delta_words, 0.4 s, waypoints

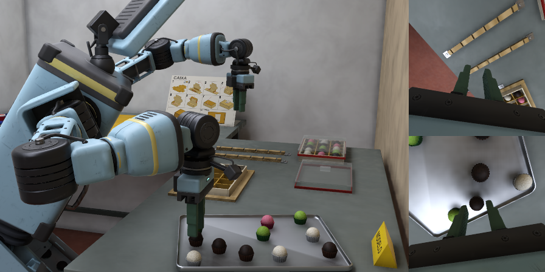R -14 414 988, 0 100 0, -28 0 -96, 35. L 127 287 1769, 0 100 0, 48 0 -88, 25. Base. Camera 458, 0 22 98, 100 -1 0

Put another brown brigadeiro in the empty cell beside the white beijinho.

R down 11 tipaway 0 L right 0 tipaway 0 B500500500
